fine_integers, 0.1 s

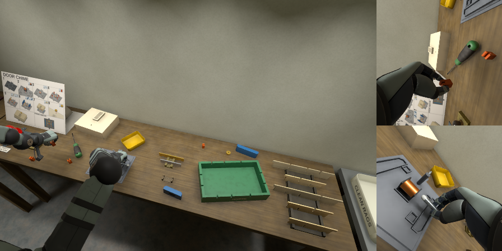R 595 -81 57, 0 1 -100, 100 2 0, 6, tips 14 30 104, 20 49 106, 5 49 104, -8 36 46. L 571 292 124, 16 44 -88, -95 33 -1, 4, tips 13 -27 104, 14 -50 106, 5 -38 53, -8 -35 48. Base. Camera 122 -534 972, 67 15 -72, 26 -96 5
59453,-8061,5739,-21929,-22356,-114,622,1388,3012,10398,2041,4872,10566,463,4915,10446,-831,3582,4642,57106,29206,12375,-15771,22042,3809,374,1291,-2743,10437,1376,-4993,10562,525,-3761,5323,-843,-3483,4817,0,0,0

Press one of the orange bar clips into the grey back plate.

59441,-8046,5756,-21927,-22361,-111,0,1637,4510,9814,1829,3878,10182,479,4345,10243,-828,3538,4676,58047,27010,12375,-13809,23087,3241,0,1560,-4447,9835,1624,-3337,9931,525,-3783,5274,-840,-3507,4768,4,5,0
